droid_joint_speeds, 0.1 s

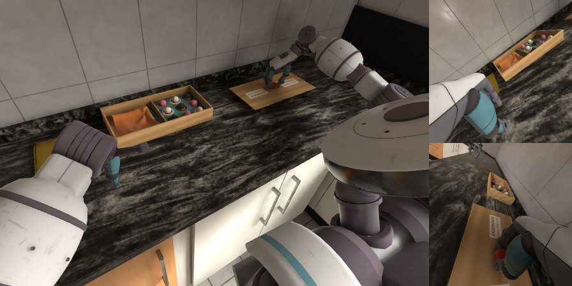R joints 119 53 -70 63 -68 83 120, 861 -424 54, 0 0 -100, 33 94 0, 18, tips 21 36 152, 35 75 154, 8 75 154. L joints 130 92 -77 134 77 -76 44, 562 397 111, 0 0 -100, -100 0 0, 21, tips 21 -29 153, 22 -87 155, 8 -54 93. Torso joints 308. Base. Camera 76 376 662, 61 -38 -70, -47 -88 7

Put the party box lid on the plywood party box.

[0.06, -0.02, 0.01, 0.06, -0.01, 0.03, 0.11, 0.97, 0.000, 0.000, 0.000, 0.000, 0.000, 0.000, 0.000, 0.000, 0.000, 0.00, 0.00, 0.00, 0.00, 0.00, 0.00, 0.00, 0.82, 0.000, 0.000, 0.000, 0.000, 0.000, 0.000, 0.000, 0.000, 0.000, 0.000, 0.000, 0.000, 0.00]
